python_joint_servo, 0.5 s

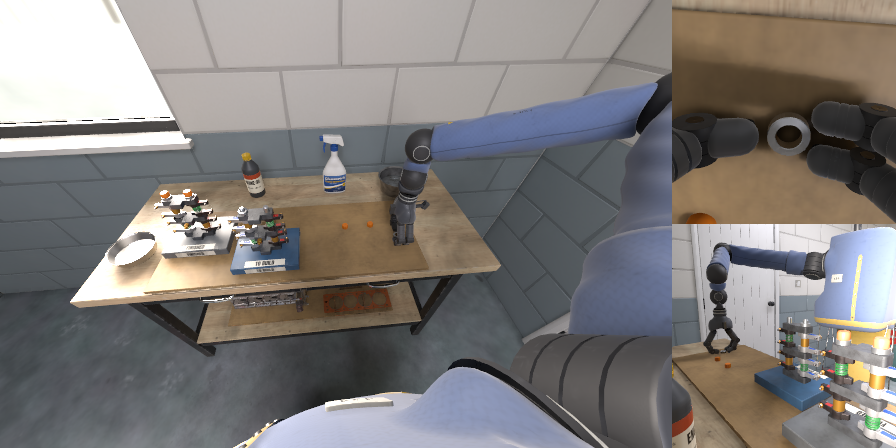R joints 110 60 -127 119 -68 0 -24, 621 -397 14, 0 0 -100, -99 17 0, 31, tips 0 -28 158, 15 26 159, -15 26 159. Torso joints 698. Base. Head -15 45. Camera 133 -28 656, 68 -18 -71, -26 -97 0
arm.servo_j([1.926, 1.039, -2.212, 2.084, -1.194, -0.008, -0.417])
arm.gripper.move(0.031)
arm.move_thumb(0.000, -0.028, 0.158)
arm.move_index(0.015, 0.026, 0.159)
arm.move_middle(-0.015, 0.026, 0.159)
torso.move(0.698)
base.move(0.000, 0.000, 0.000)
head.move(-0.264, 0.792)

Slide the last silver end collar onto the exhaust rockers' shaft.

arm.servo_j([1.922, 1.039, -2.214, 2.083, -1.190, -0.010, -0.418])
arm.gripper.move(0.003)
arm.move_thumb(0.000, -0.011, 0.153)
arm.move_index(0.015, 0.013, 0.155)
arm.move_middle(-0.015, 0.012, 0.155)
